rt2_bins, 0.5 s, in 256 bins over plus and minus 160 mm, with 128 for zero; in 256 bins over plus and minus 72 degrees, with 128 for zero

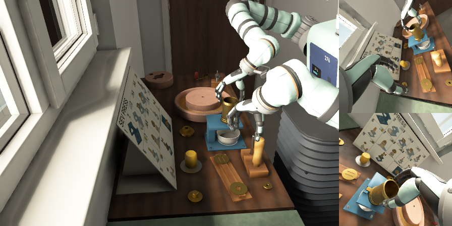R 452 45 185, 0 0 -100, 98 -18 0, 59, tips 12 4 104, 18 75 105, 4 75 106. L 475 322 241, -1 0 -100, -60 80 0, 55, tips 13 -6 105, 18 -74 106, 4 -74 105. Base. Camera 667 903 661, 0 -86 -52, -100 3 -5

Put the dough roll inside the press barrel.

0 150 59 155 128 128 158 66 128 128 128 128 128 128 128 128 128 176 75 81 128 128 147 78 128 133 128 128 126 128 128 126 128 128 128 128
